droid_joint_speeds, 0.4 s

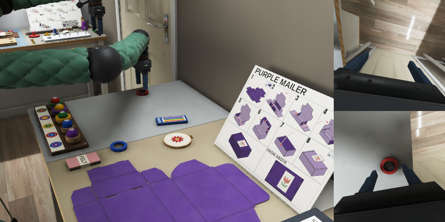R joints 90 19 -95 78 -90 84 -121, 890 33 47, 0 0 -100, 0 100 0, 70. L joints 100 58 -89 95 96 -99 37, 810 416 232, 0 0 -100, 0 100 0, 110. Torso joints 543. Base. Camera 321 -1417 647, 39 81 -43, 90 -44 -1

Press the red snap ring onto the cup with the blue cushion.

[-0.06, -0.01, -0.03, -0.02, -0.05, -0.06, 0.00, 0.37, 0.00, 0.00, 0.00, 0.00, 0.00, 0.00, 0.00, 0.00, 0.000, 0.000, 0.000, 0.000]
